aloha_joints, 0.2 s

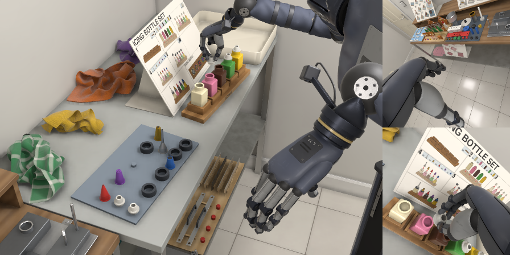R joints -49 25 65 115 43 -65 19, 174 -645 191, 0 0 -100, 61 -80 0, 11, tips 15 31 124, 24 58 126, 6 56 125, -10 43 56, -22 42 51. L joints 79 53 -58 124 63 -97 61, 498 201 437, 0 0 -100, -100 0 0, 96, tips 15 12 123, 21 -106 124, 4 -106 125, -13 -107 122, -28 -104 102. Torso joints 888. Camera 856 610 997, -34 -71 -62, -90 44 0
[1.380, 0.924, -1.011, 2.161, 1.098, -1.699, 1.067, 1.00, 0.015, 0.012, 0.123, 0.021, -0.106, 0.124, 0.004, -0.106, 0.125, -0.013, -0.107, 0.122, -0.028, -0.104, 0.102, -0.853, 0.442, 1.127, 2.000, 0.755, -1.142, 0.334, 0.11, 0.015, 0.031, 0.124, 0.024, 0.058, 0.126, 0.006, 0.056, 0.125, -0.010, 0.043, 0.056, -0.022, 0.042, 0.051, 0.888]

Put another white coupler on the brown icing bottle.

[1.380, 0.923, -1.012, 2.159, 1.097, -1.698, 1.066, 1.00, 0.015, 0.012, 0.123, 0.021, -0.106, 0.124, 0.004, -0.106, 0.125, -0.013, -0.107, 0.122, -0.028, -0.104, 0.102, -0.837, 0.405, 1.207, 1.902, 0.793, -1.131, 0.219, 0.00, 0.016, 0.038, 0.122, 0.023, 0.051, 0.124, 0.006, 0.053, 0.124, -0.010, 0.043, 0.056, -0.022, 0.042, 0.052, 0.888]
